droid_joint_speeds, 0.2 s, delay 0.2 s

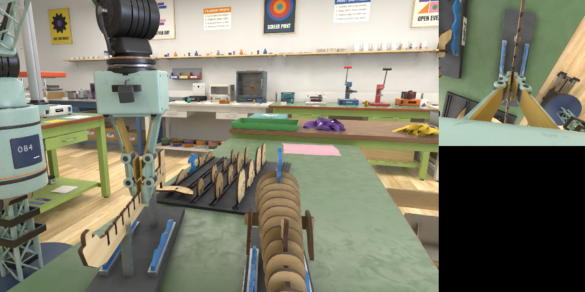R joints 23 55 80 1 45 51, 877 -359 140, 1 1 -100, -96 -26 -1, 5. Torso joints 150. Camera 1202 -857 363, -29 93 -22, 95 30 0

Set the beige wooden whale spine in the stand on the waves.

[0.00, 0.02, 0.00, 0.00, -0.02, 0.00, 1.00, 0.000]
